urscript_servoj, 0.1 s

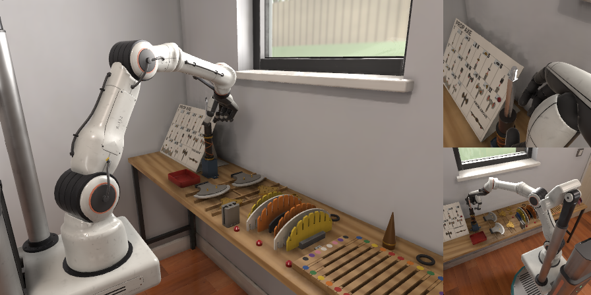R joints -22 26 80 25 51 -34, 660 409 242, -22 38 -90, 86 51 0, 28, tips 24 32 155, 24 101 156, 9 62 105, -14 57 93, -30 56 84. Torso joints 369. Base. Camera -49 -785 555, 51 81 -29, 84 -55 -4
servoj([-0.3890, 0.4493, 1.3949, 0.4408, 0.8933, -0.5916])
rq_move(203)
set_thumb([0.024, 0.032, 0.155])
set_index([0.024, 0.101, 0.156])
set_middle([0.009, 0.062, 0.105])
set_ring([-0.014, 0.057, 0.093])
set_little([-0.030, 0.056, 0.084])
set_torso([0.369])
set_base([0.000, 0.000, 0.0000])

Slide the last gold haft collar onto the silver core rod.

servoj([-0.3376, 0.4664, 1.3606, 0.4394, 0.9493, -0.6480])
rq_move(202)
set_thumb([0.023, 0.032, 0.155])
set_base([0.000, 0.000, 0.0005])
